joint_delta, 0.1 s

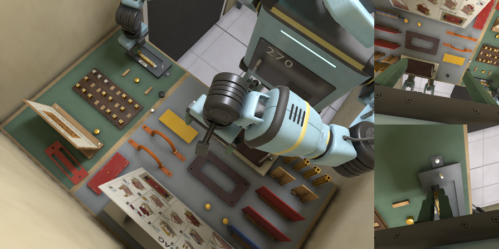R joints 62 98 -88 114 82 -60 109, 226 -529 50, -10 1 -100, -99 2 10, 10. L joints 118 -2 -81 66 -78 104 -109, 459 -60 399, 0 0 -100, 0 -100 0, 110. Torso joints 504. Base. Camera 729 6 1115, -33 -16 -93, -62 78 9

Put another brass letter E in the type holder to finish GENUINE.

R496495497499495505506490 B500500500
